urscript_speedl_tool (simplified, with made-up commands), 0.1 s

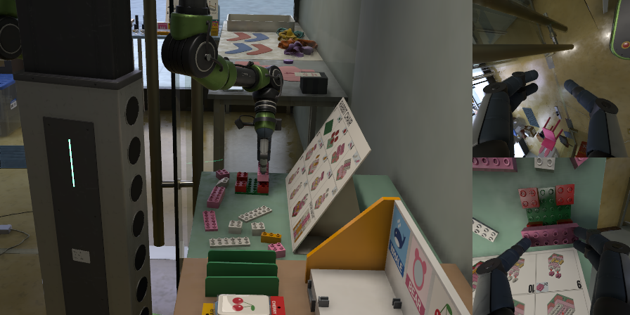R 90 595 1445, 1 100 2, 6 -2 100, 67, tips 0 -41 145, 12 43 147, -12 43 146. L -374 479 1649, 25 85 47, -40 53 -75, 41, tips 0 29 145, 12 -28 147, -12 -28 147. Base. Camera 1436, 1 37 93, 100 -2 0

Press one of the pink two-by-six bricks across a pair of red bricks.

right: speedl(in_tool([0.000, 0.000, 0.000, 0.00, 0.00, 0.00]), a=5)
right: rq_move(150)
right: set_thumb([0.000, 0.000, 0.000])
right: set_index([0.000, 0.000, 0.000])
right: set_middle([0.000, 0.000, 0.000])
left: speedl(in_tool([0.000, 0.000, 0.000, 0.00, 0.00, 0.00]), a=5)
left: rq_move(172)
left: set_thumb([0.000, 0.000, 0.000])
left: set_index([0.000, 0.000, 0.000])
left: set_middle([0.000, 0.000, 0.000])
set_base([0.000, 0.000, 0.00])
